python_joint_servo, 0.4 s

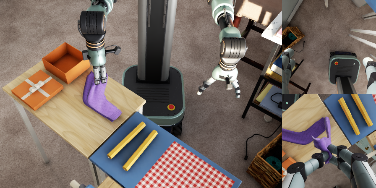R joints 30 -3 81 -3 -105 -19, 588 -216 247, 10 0 -100, 94 34 9, 0, tips 0 -8 146, 12 5 147, -12 5 147. L joints 23 0 72 0 -96 90, 544 238 142, 0 0 -100, 0 -100 0, 126, tips 0 75 145, 12 -74 147, -12 -74 147. Torso joints 860. Base. Camera 1325 -50 1078, -63 -1 -78, -3 100 1
right.servo_j([0.522, -0.056, 1.415, -0.058, -1.836, -0.337])
right.gripper.move(0.000)
right.move_thumb(0.000, -0.008, 0.146)
right.move_index(0.012, 0.005, 0.147)
right.move_middle(-0.012, 0.005, 0.147)
left.servo_j([0.406, 0.000, 1.264, -0.001, -1.669, 1.571])
left.gripper.move(0.126)
left.move_thumb(0.000, 0.075, 0.145)
left.move_index(0.012, -0.074, 0.147)
left.move_middle(-0.012, -0.074, 0.147)
torso.move(0.860)
base.move(0.000, 0.000, 0.000)

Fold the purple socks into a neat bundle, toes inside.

right.servo_j([0.311, -0.001, 1.540, -0.003, -1.751, -0.367])
right.move_thumb(0.000, 0.018, 0.130)
right.move_index(0.012, -0.015, 0.136)
right.move_middle(-0.012, -0.014, 0.136)
left.servo_j([0.407, 0.000, 1.262, -0.001, -1.668, 1.571])
